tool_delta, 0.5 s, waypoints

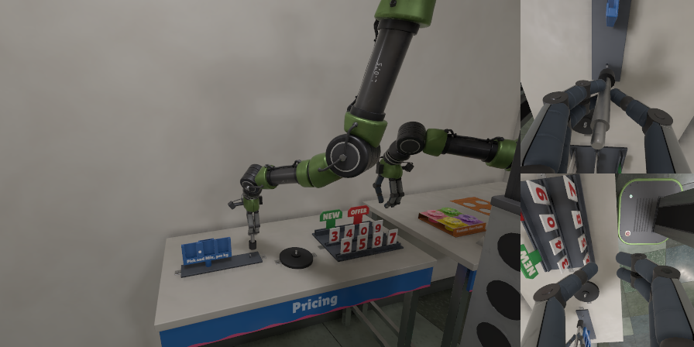R 417 344 824, 0 100 0, 26 0 -97, 23, tips 0 -21 145, 12 19 147, -12 19 147. L -44 473 887, 0 100 0, -25 0 97, 5, tips 0 11 144, 12 -11 146, -12 -11 146. Base. Camera 1337, -1 27 96, 100 3 0

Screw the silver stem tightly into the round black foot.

R501500500500500500501t500500500i500500500m500500500 L374466491505500500495t500490496i500508496m500509496 B500500500
